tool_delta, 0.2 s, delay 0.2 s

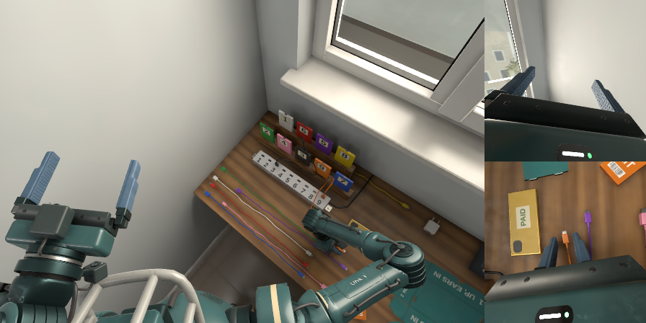R 189 1115 148, 48 82 -30, -54 0 -84, 30. L -273 339 166, 6 11 99, -97 -21 9, 110. Base. Camera 1142, -14 90 42, 99 15 0

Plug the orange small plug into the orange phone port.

R498500514500500500500 L500500500 B500500500
